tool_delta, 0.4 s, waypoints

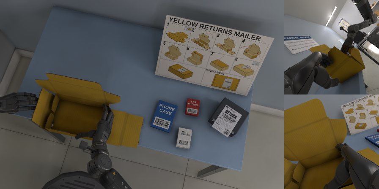R -209 1232 308, -62 56 55, 64 -5 77, 96, tips 15 -36 106, 21 130 107, 4 130 108, -13 131 104, -30 124 84. L -438 1213 357, 75 63 19, -65 75 9, 52, tips 15 -14 125, 21 -80 125, 4 -81 125, -12 -81 122, -28 -83 109. Base. Camera 2082, 1 95 32, 100 -1 0

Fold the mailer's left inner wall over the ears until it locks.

R493501504501501502500t494503501i500500500m488506496r507490506l500501499 L516469540494503507499t500500500i500500501m500500501r500500500l500499500 B500501500
